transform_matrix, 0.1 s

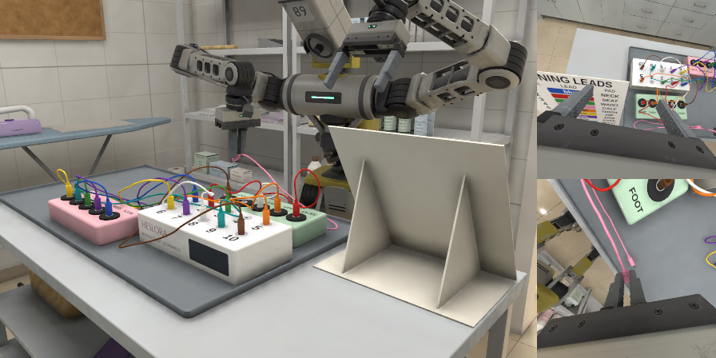R 369 -114 142, -5 -13 -99, 93 -37 0, 11. L 502 283 339, 60 -16 -79, -26 -97 0, 110. Base. Camera 1294 659 388, -78 -57 -26, -58 81 -2
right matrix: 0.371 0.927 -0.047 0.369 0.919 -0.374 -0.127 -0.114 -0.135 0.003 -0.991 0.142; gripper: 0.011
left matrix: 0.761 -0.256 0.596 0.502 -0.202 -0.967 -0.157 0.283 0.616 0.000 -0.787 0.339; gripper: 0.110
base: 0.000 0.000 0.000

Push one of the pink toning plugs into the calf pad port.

right matrix: 0.468 0.882 0.052 0.398 0.879 -0.471 0.075 -0.091 0.090 0.010 -0.996 0.171; gripper: 0.000
left matrix: 0.762 -0.255 0.596 0.503 -0.202 -0.967 -0.157 0.283 0.616 -0.001 -0.788 0.339
